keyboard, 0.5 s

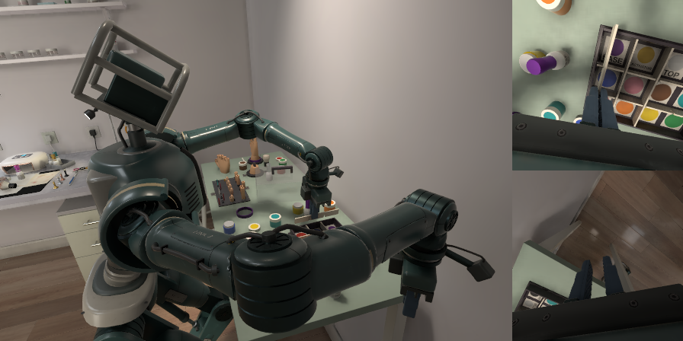R 257 477 392, 0 100 0, -45 0 -89, 18. L 149 522 787, -4 99 15, 26 15 -95, 2. Base. Camera 596, -3 41 91, 100 7 0

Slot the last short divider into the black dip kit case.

L> d26 f8 s101 k6 l2 x2
